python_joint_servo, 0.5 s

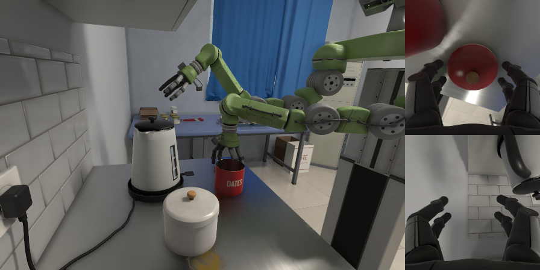R joints 21 48 27 67 158 114 39, 756 -385 1284, 77 0 -64, 0 100 0, 89, tips 18 -53 147, 18 53 147, -18 53 147, -18 -53 147. L joints -41 53 22 26 136 124 -75, 542 -208 1002, 0 0 -100, 30 -96 -1, 109, tips 18 63 148, 18 -63 148, -18 -62 148, -18 62 148. Torso joints 766. Camera 926 459 1364, -36 -89 -29, -93 36 4
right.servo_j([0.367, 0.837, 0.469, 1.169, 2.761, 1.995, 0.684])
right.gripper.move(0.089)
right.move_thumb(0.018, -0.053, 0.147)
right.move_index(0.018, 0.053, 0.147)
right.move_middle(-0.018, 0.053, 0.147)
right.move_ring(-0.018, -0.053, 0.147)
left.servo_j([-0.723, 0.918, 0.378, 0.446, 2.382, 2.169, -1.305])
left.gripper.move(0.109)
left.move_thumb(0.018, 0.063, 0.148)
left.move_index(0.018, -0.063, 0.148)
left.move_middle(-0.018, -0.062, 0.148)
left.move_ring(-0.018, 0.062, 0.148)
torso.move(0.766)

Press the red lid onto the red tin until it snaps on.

right.gripper.move(0.090)
left.servo_j([-0.723, 0.910, 0.348, 0.460, 2.406, 2.127, -1.281])
left.gripper.move(0.046)
left.move_thumb(0.018, 0.031, 0.146)
left.move_index(0.018, -0.017, 0.143)
left.move_middle(-0.018, -0.017, 0.143)
left.move_ring(-0.018, 0.017, 0.143)
